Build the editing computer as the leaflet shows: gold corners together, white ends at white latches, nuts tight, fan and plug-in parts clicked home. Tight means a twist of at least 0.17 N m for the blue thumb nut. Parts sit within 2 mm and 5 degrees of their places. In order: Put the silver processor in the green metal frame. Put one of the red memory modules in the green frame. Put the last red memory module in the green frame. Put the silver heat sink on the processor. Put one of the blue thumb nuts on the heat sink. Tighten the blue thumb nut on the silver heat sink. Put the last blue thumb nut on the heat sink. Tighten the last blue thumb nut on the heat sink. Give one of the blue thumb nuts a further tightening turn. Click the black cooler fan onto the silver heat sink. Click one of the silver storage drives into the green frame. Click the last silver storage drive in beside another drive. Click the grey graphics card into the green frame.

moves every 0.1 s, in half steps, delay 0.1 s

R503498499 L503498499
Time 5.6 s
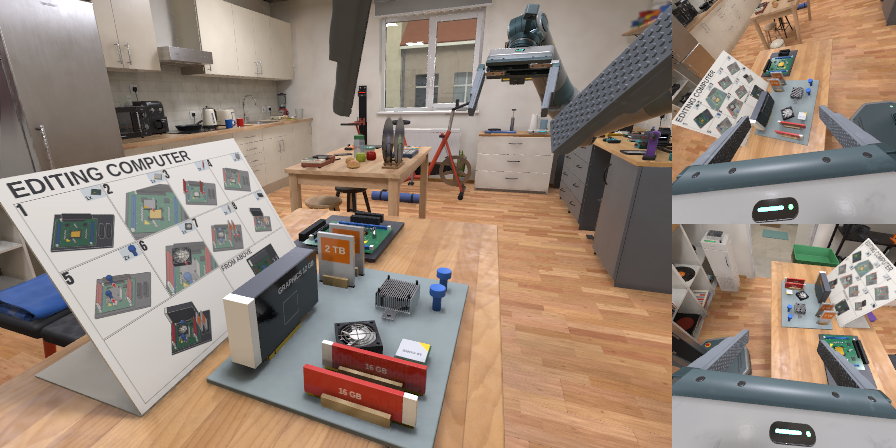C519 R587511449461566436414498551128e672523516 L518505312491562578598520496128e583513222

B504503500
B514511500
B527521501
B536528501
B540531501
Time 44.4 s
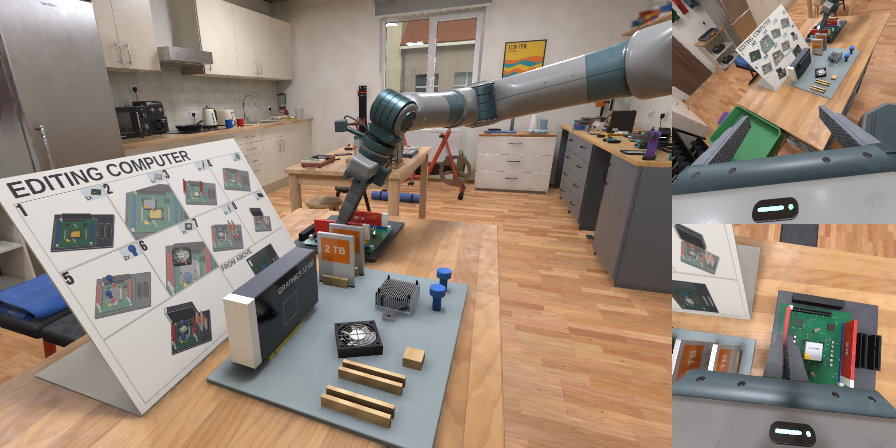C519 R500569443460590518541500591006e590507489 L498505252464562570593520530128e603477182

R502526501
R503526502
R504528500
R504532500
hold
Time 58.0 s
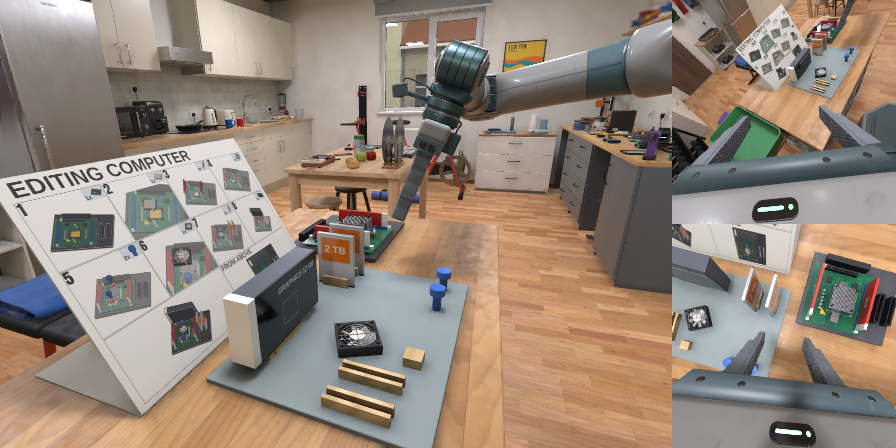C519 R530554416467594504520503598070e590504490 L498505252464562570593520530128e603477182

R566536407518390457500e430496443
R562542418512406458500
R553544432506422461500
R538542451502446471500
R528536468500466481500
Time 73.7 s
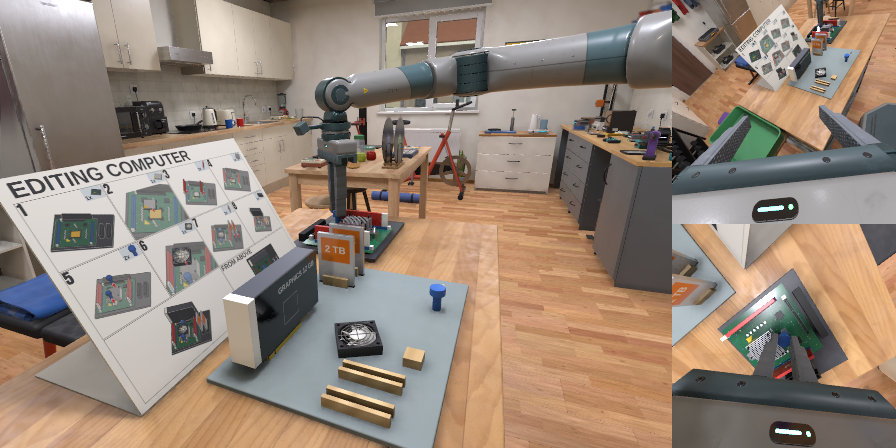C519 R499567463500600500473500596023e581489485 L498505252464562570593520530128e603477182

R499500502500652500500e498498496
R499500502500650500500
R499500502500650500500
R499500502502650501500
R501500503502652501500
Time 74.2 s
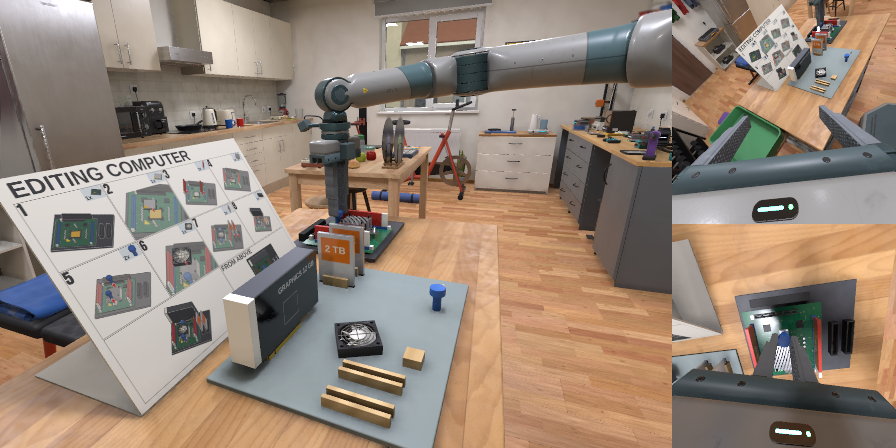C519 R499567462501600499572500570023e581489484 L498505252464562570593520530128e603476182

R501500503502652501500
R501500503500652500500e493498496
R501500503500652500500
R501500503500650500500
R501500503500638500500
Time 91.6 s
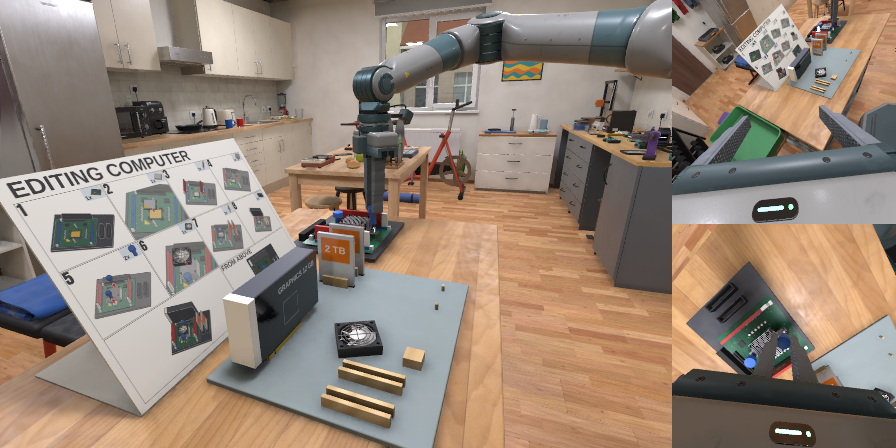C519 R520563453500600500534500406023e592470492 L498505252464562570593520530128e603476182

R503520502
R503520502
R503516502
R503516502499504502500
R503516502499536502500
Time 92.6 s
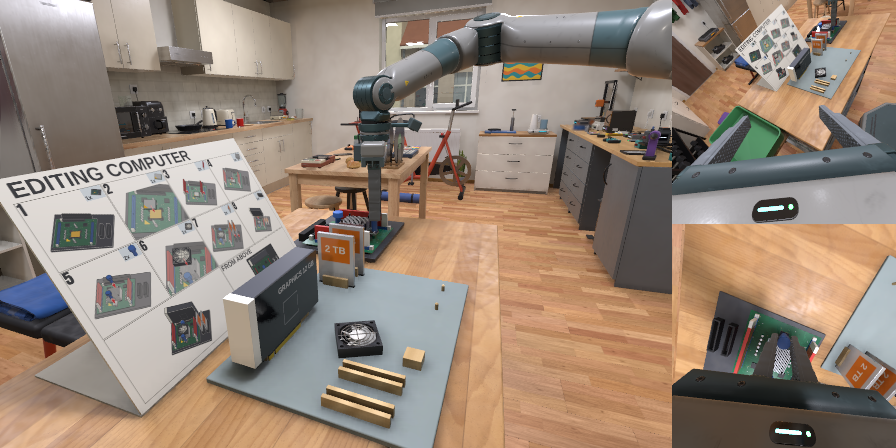C519 R520567453501600500473501404023e590471491 L498505251464562570593520530128e603477182

R500502500499652502500
R500502500500652500500
R499502502500652500500
R499502502500654500500e493490493
R499502502502654501500
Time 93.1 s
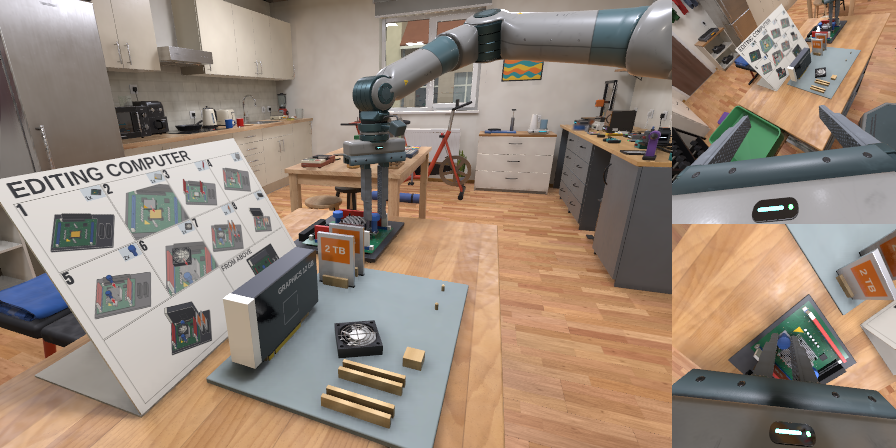C519 R520567453501600499402501478023e590469490 L498505251464562570593520530128e603477182

R499502502502654501500
R499500502502652501500e493488493
R501500503500652500500
R501500503500652500500e492482490
R501500503502654501500
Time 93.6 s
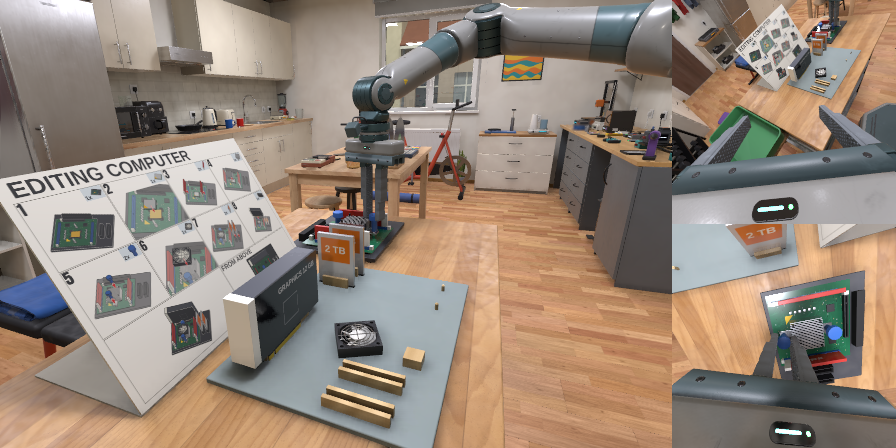C519 R520567453500600500435500576023e589467490 L498505252464562570593520530128e603477182

R501500503502654501500
R502500504502654501500
R503500502502652501500e490484489
R503500502502652501500
R503500502502652501500e486478484
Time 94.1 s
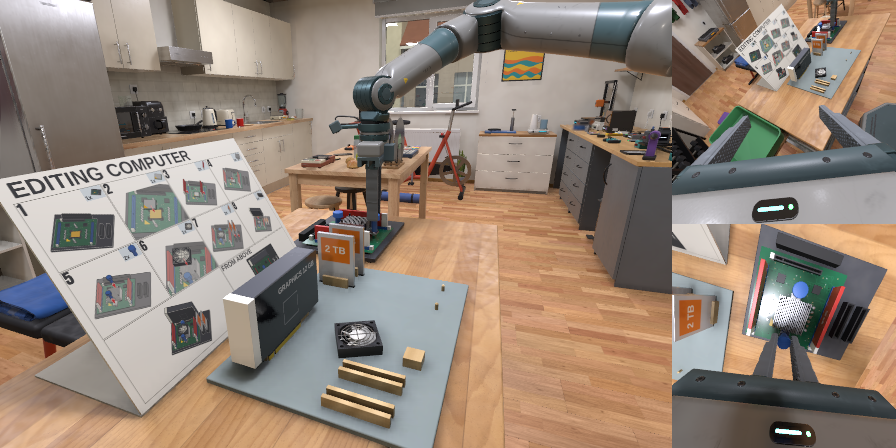C519 R520567453500600500538500593023e589464488 L498505252464562570593520530128e603477182

R503500502500652500500
R503500502500652500500
R503500499500652500500e486482484
R503500499500652500500
R503500499500650500500
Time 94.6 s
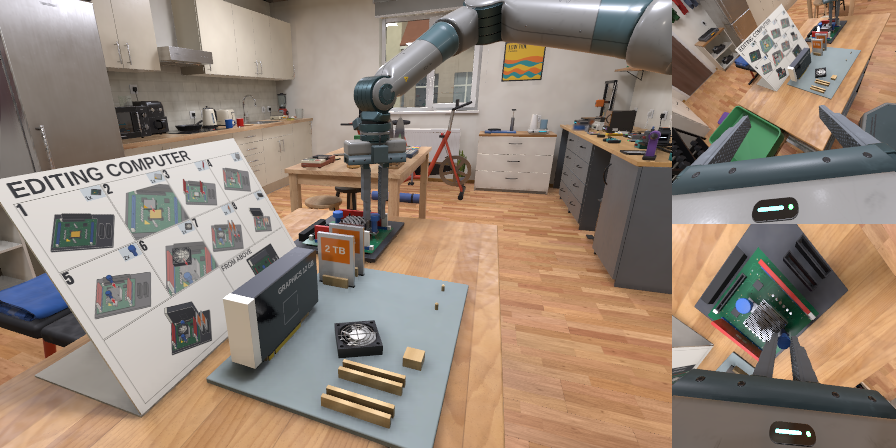C519 R520567454500600501600500510023e588459486 L498505252464562570593520530128e603477182

R503500499500640500500e494510498
R503500499500622500500e503536514
R503500499500584500500
hold
hold
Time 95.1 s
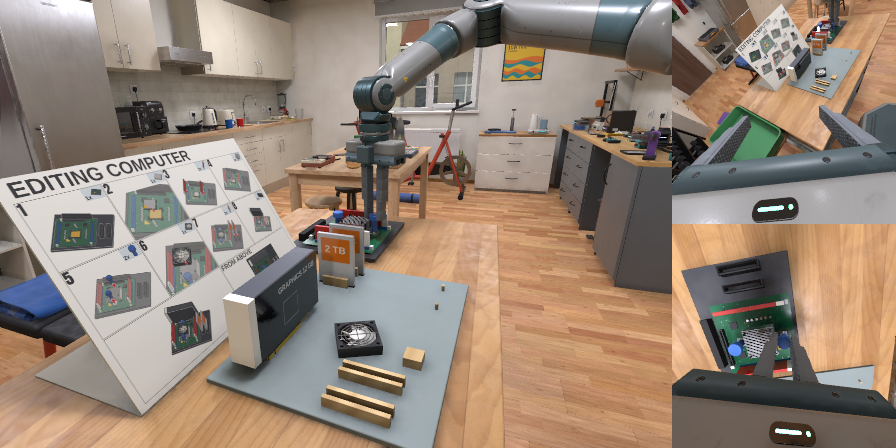C519 R520567453501600501573500431023e588461487 L498505252464562570593520530128e603477182

R500500500
hold
hold
R498498499497464501510e507534514
R499496497497426501509
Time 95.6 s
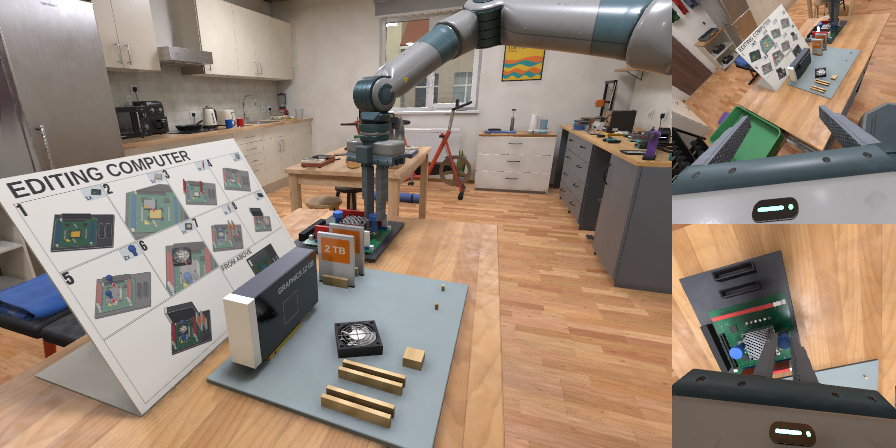C519 R520567453501600501570500428023e588461487 L498504252464562570593520530128e603476182

R500496500497388501500e515558524
R502494501499368502500
R503496502499360502500
R502498501499356502500
R502498501500356500500
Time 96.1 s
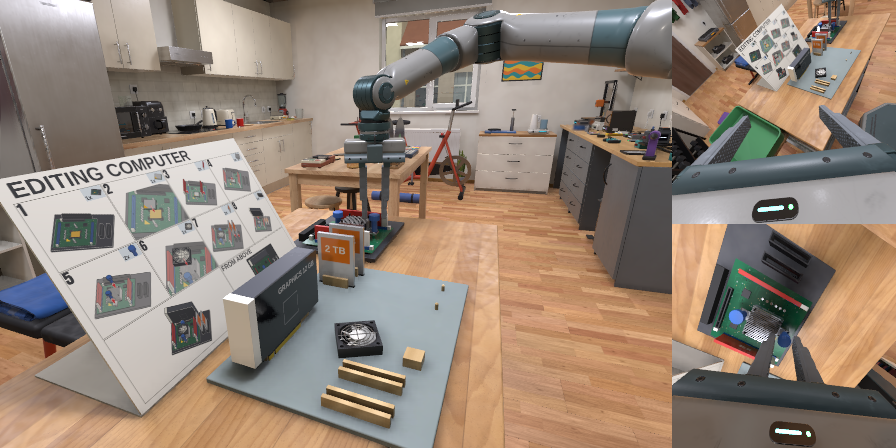C519 R520567453500600500600500503032e591470491 L498504252464562570593520530128e603476182

R502500501500356500500e497506498
R502498501500356500500
R502498501500356500500
R503498502500354500500
R503500502499354502500
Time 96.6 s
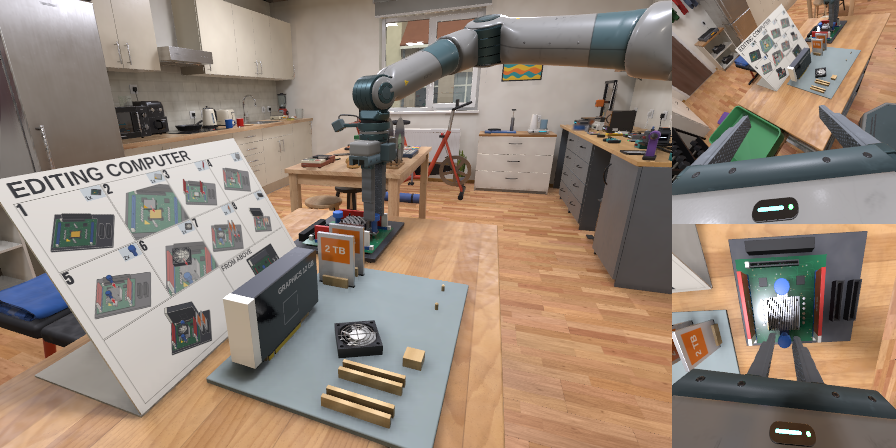C519 R520567453500600500549500587032e591472491 L498505252464562570593520530128e603477182

R503500502499354502500e499510502
R502500501500356500500
R502498501500356500500
R502498501500356500500e498504499
R502498501500354500500
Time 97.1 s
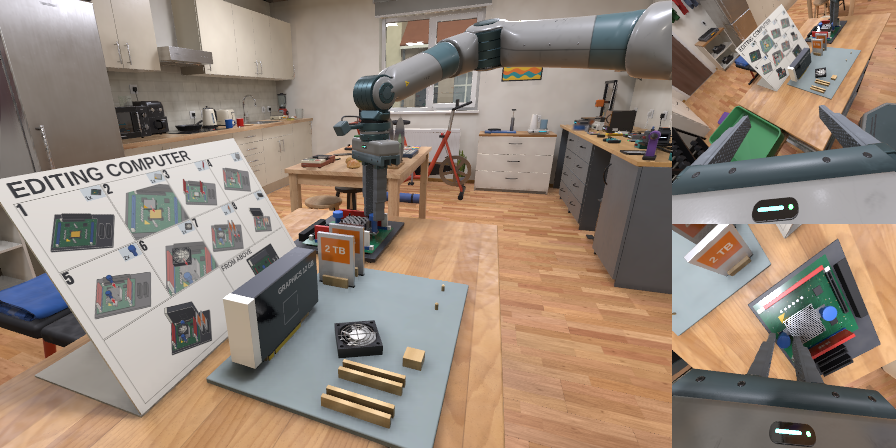C519 R520567453500600500450500586032e591474492 L498505252464562570593520530128e603476182

R502498501500354500500
R503498499500354500500
R503500502500356500500e500504500
R502500501500356500500
R502498501500356500500
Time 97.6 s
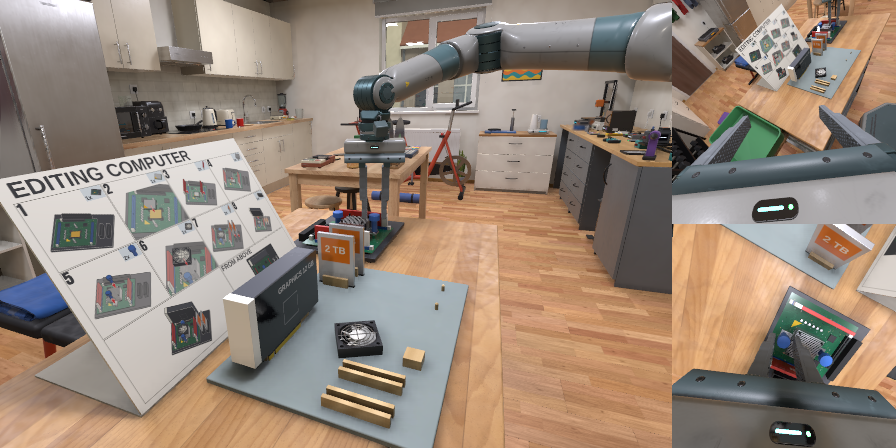C519 R520567453500600500400500500032e592475493 L498505252464562570593520530128e603477182

R503498499500354500500
R503498502500354500500e498504499
R503500502500354500500 Le497498501
R502498501500356500500
R502498501500356500500
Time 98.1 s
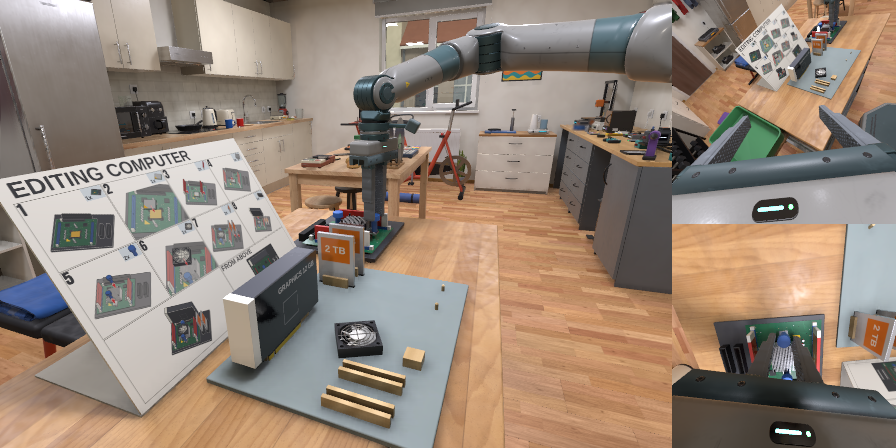C519 R520567453500600500440500420032e592476493 L498505252464562570593520530128e603478182

R502500501500364500500
R503500502500374500500
R503500502500410500500
R502498501500450500500
hold
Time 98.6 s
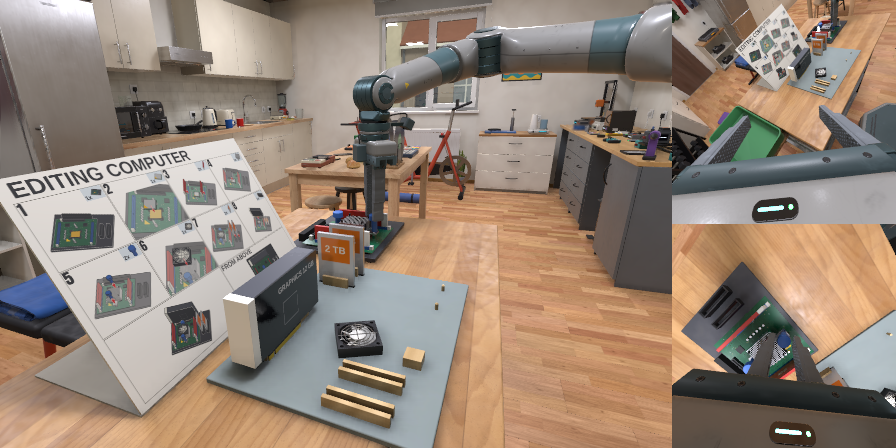C519 R520567453500600500532500405032e592478493 L498505252464562570593520530128e603476182

hold
hold
hold
R503498502500536500468e495496497
R503498502500574500500 Le498512499
R503498502500612500500
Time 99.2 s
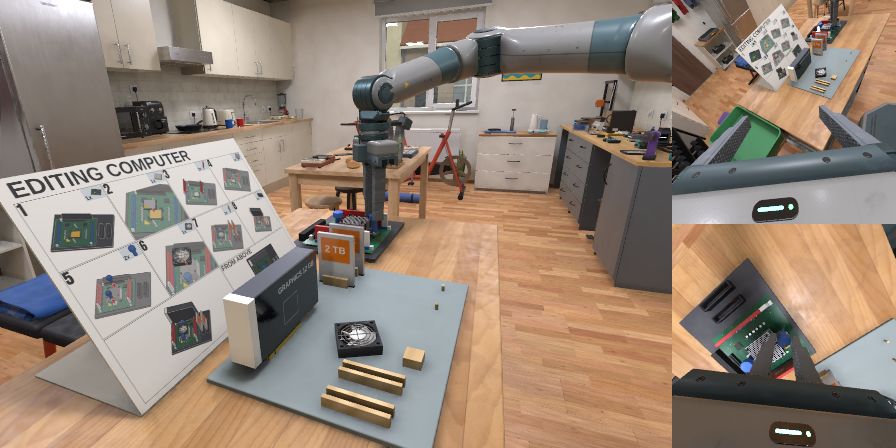C519 R520567453500600500533500405023e592478493 L498505252464562570593520530128e603476182

R502498501500632500500
R503498499500644500500e495496497
R503498499500650500500
R503498499500650500500e494488494
R503498499500650500500 Le497510501
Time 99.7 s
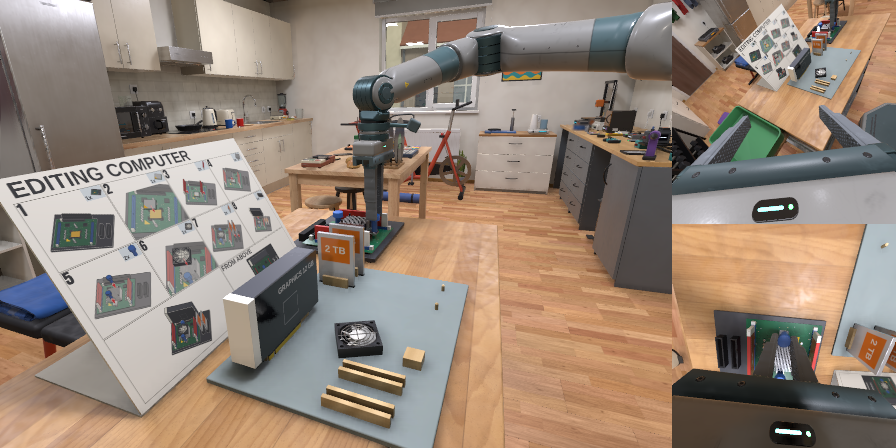C519 R520567453500600500446500416023e592477493 L498504252464562570593520530128e603476182

R503498499500652500500
R503498499500652500500
R503498499500652500500
R501498498500650500500
R501498498500650500500e493496496
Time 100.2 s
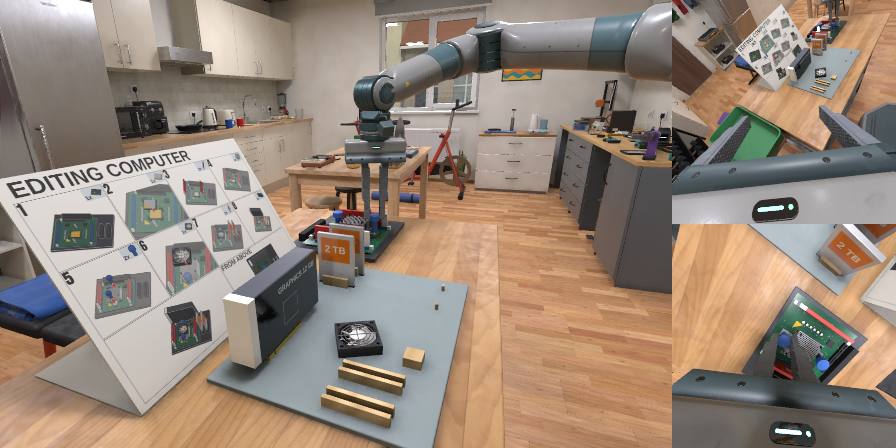C519 R520567453500600500400500509022e592475493 L498505252464562570593520530128e603477182

R501498498500652500500
R500498500499652502500e494488494
R500498500499652502500 Le497510501
R500498500499650502500
R500498500499650502500
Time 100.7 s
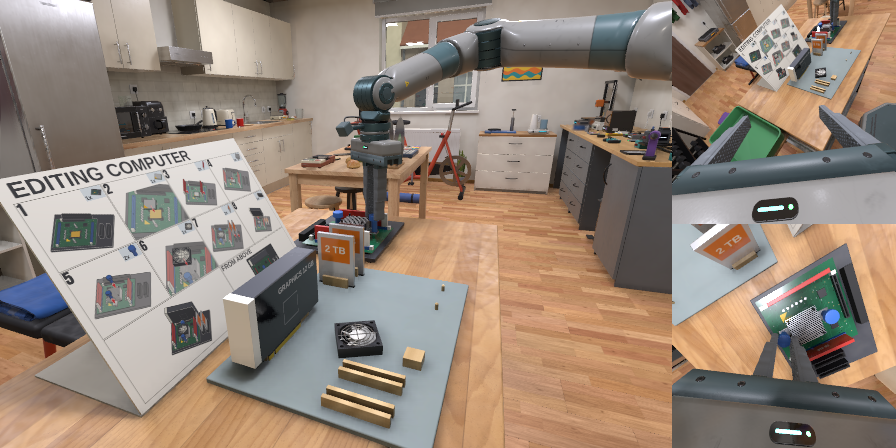C519 R520567453500600500451500587022e591473492 L498504252464562570593520530128e603477182

R500500500499652502500
R500500500500652500500e493496496
R499500502500652500500
R499500502500650500500
R499500502502650501500e494488494
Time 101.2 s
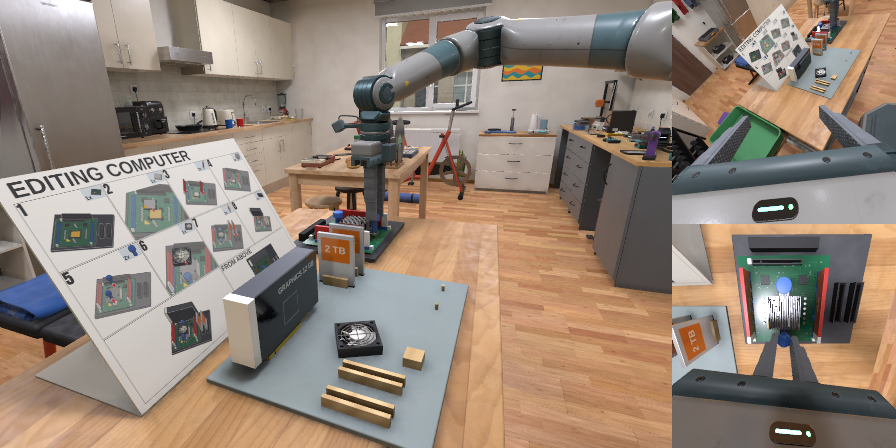C519 R520567453500600500562500578022e591472492 L498505252464562570593520530128e603476182

R499500502502652501500
R501500503502652501500
R501500503500650500500
R501500503500640500500e494490494
R501500503500622500500
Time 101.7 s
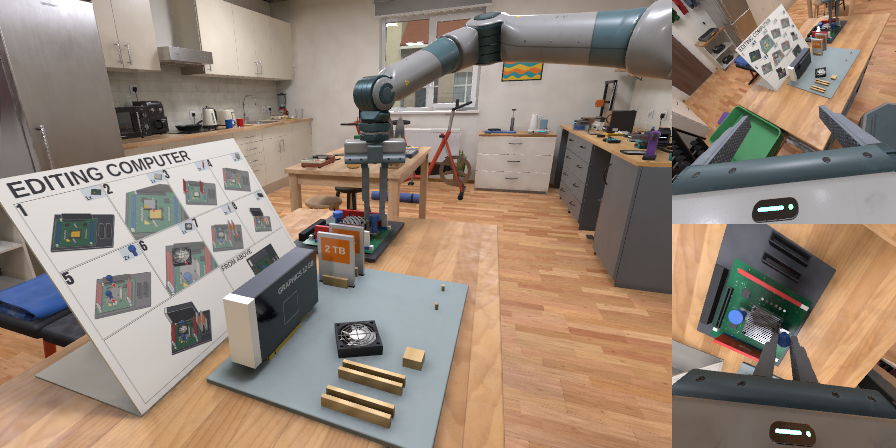C519 R520567453500600500598500482022e591471491 L498505251464562570593520530128e603476182

R502500501500582500500
R502500501500544500500
hold
hold
hold
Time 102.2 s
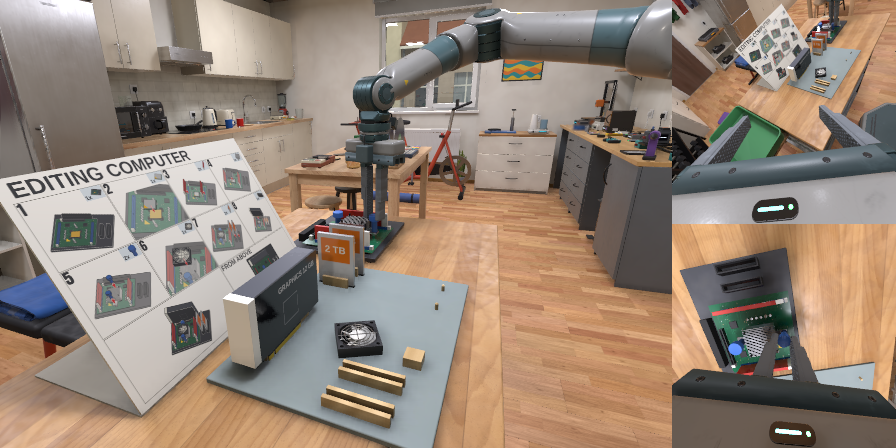C519 R520567453500600500573500432022e590469491 L498505252464562570593520530128e603476182

hold
R502498501500464500510
R502498501500426500500
R503498502500388500500e499510502
R503498502499366502500 Le498512499
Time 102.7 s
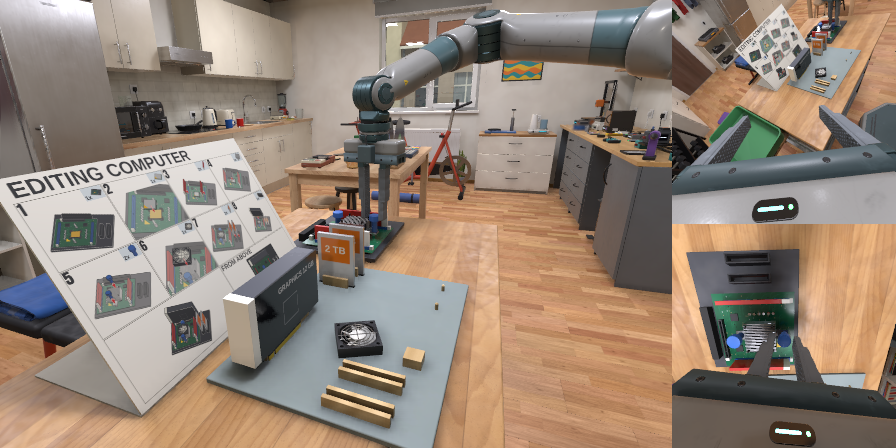C519 R520567453500600500583500444032e590470491 L498505252464562570593520530128e603476182

R503498502499354502500
R503498502500350500500
R502498501500350500500e498506499
R502500501500350500500 Le497504501
R502498501500350500500
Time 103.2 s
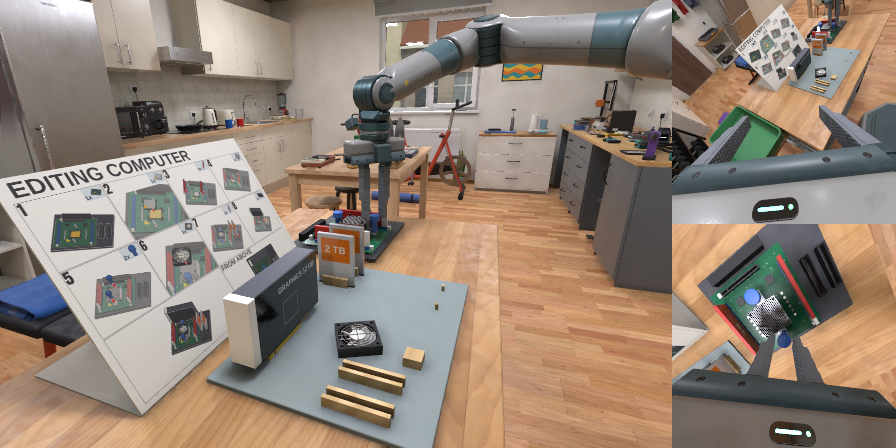C519 R520567453500600500587500550032e591472491 L498504252464562570593520530128e603477182

R502498501500348500500
R503498502500348500500
R502500501499348502500e501512503
R502500501499350502500
R502498501500350500500
